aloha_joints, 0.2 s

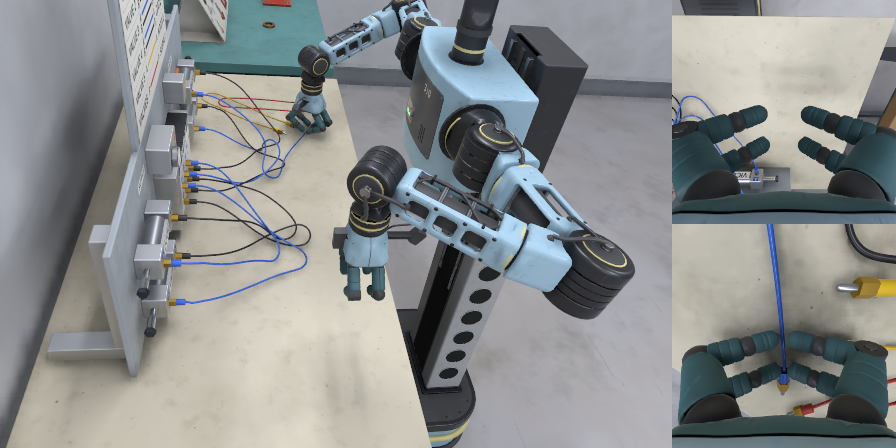R joints 99 106 -125 127 71 -70 59, 289 -412 -4, 0 0 -100, 83 -56 0, 6, tips 19 -12 107, 19 11 107, -19 11 107, -19 -11 107. L joints 94 105 -81 136 99 -100 -58, 295 373 192, 0 0 -100, 1 100 0, 28, tips 19 22 109, 19 -22 109, -19 -22 109, -19 22 109. Torso joints 684. Base. Camera 475 963 842, -17 -74 -65, -99 13 11
[1.646, 1.829, -1.405, 2.380, 1.731, -1.750, -1.019, 0.25, 0.019, 0.022, 0.109, 0.019, -0.022, 0.109, -0.019, -0.022, 0.109, -0.019, 0.022, 0.109, 1.724, 1.850, -2.188, 2.210, 1.242, -1.227, 1.026, 0.05, 0.019, -0.012, 0.107, 0.019, 0.011, 0.107, -0.019, 0.011, 0.107, -0.019, -0.011, 0.107, 0.684, 0.000, 0.000, 0.000]

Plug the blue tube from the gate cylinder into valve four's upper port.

[1.643, 1.829, -1.409, 2.381, 1.727, -1.746, -1.019, 0.25, 0.019, 0.022, 0.109, 0.019, -0.022, 0.109, -0.019, -0.022, 0.109, -0.019, 0.022, 0.109, 1.677, 1.825, -2.176, 2.195, 1.236, -1.186, 1.039, 0.09, 0.019, -0.014, 0.109, 0.019, 0.013, 0.109, -0.019, 0.013, 0.110, -0.019, -0.013, 0.109, 0.686, 0.000, 0.000, 0.000]
